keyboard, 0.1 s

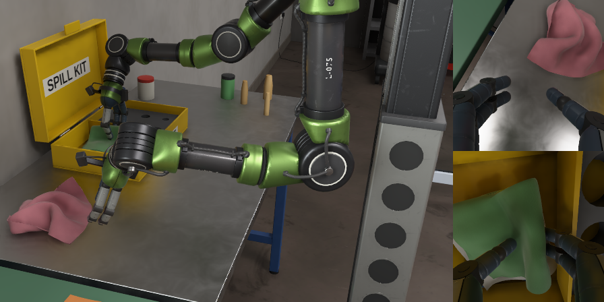R -304 644 1463, -1 100 1, 27 0 96, 31, tips 0 -24 145, 12 23 147, -12 24 146. L -246 612 989, -41 91 12, -12 -18 98, 46, tips 0 32 145, 12 -31 147, -12 -31 147. Base. Camera 713, 2 43 90, 100 -4 0

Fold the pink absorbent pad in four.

R> d1 r7 w1 x1 L> x1
